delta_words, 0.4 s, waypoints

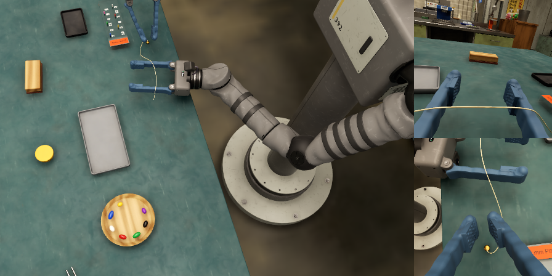R -61 1129 807, 19 80 -58, -95 0 -31, 14. L -95 1148 677, -100 0 -1, -1 0 100, 60. Camera 1203, 9 92 39, 99 -10 0

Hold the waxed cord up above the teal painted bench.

R right 23 up 44 near 114 tipaway 3 cw 2 tipleft 1 open 17
